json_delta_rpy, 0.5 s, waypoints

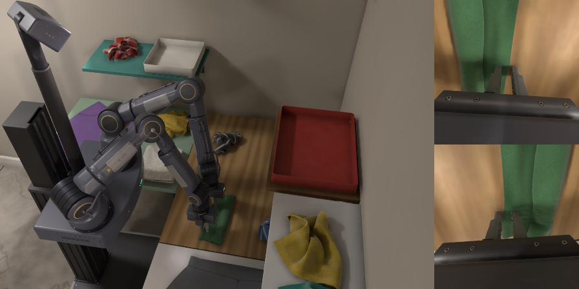R 448 -17 764, 6 -1 -100, 100 -6 6, 17. L 461 110 766, 6 0 -100, -100 6 -6, 17. Base. Camera 681 -927 2154, -13 70 -70, 99 16 -2

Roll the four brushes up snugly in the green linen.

{"right": {"position": {"x": -0.2, "y": 0.3, "z": -3.4}, "rotation": {"roll": 0.2, "pitch": -0.5, "yaw": -0.1}, "grip": 0.12}, "left": {"position": {"x": -0.2, "y": 0.1, "z": -4.4}, "rotation": {"roll": 0.0, "pitch": -0.1, "yaw": 0.0}, "grip": 0.12}}
